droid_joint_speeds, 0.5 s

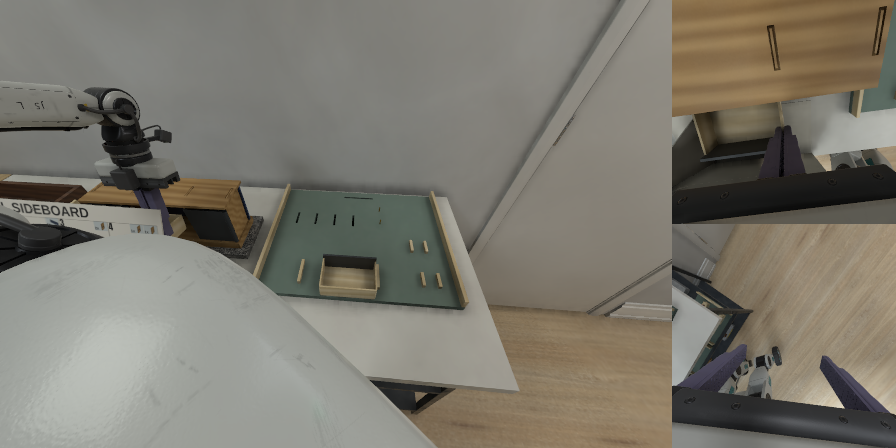R joints 123 80 -93 117 -70 114 -114, 330 -380 1121, 0 0 -100, -42 -91 0, 128. L joints 54 122 -77 99 -70 82 15, 141 608 953, -18 -14 -97, 63 -78 0, 3. Torso joints 389. Base. Head 43 45. Camera 130 56 1361, 52 48 -71, 68 -73 0

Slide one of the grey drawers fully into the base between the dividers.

[0.00, 0.00, 0.00, 0.00, 0.00, 0.00, 0.00, 0.00, 0.01, -0.11, -0.25, -0.02, -0.08, -0.32, 0.02, 1.00, 0.000, 0.000, 0.000, 0.000, 0.00, 0.00]
